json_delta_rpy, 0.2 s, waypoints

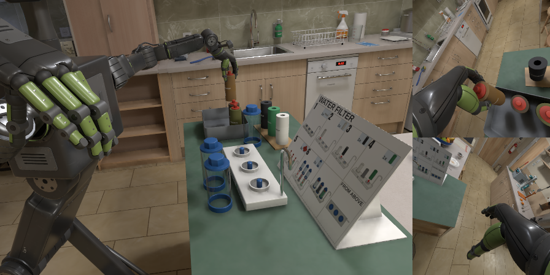R 308 -381 463, 0 0 -100, 100 0 0, 96, tips 15 -12 123, 21 106 124, 4 106 125, -13 107 122, -28 104 102. L 354 768 238, 1 -1 -100, -54 -84 0, 43, tips 17 -16 124, 24 -74 126, 7 -74 125, -10 -43 56, -22 -42 51. Base. Camera 543 -652 595, -21 88 -42, 98 19 -9

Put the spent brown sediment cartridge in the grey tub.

{"right": {"position": {"x": 0.1, "y": 0.2, "z": 0.0}}, "left": {"position": {"x": 0.4, "y": -0.2, "z": -42.4}, "rotation": {"roll": 0.4, "pitch": -0.4, "yaw": 0.0}, "grip": 0.30, "thumb": {"thumb_x": 1.0, "thumb_y": -29.0, "thumb_z": -7.0}, "index": {"index_x": -2.0, "index_y": 16.0, "index_z": -4.0}, "middle": {"middle_x": -0.2, "middle_y": 14.0, "middle_z": -4.3}, "ring": {"ring_x": -0.2, "ring_y": -0.2, "ring_z": -0.1}, "little": {"little_x": 0.4, "little_y": 0.0, "little_z": -0.2}}}
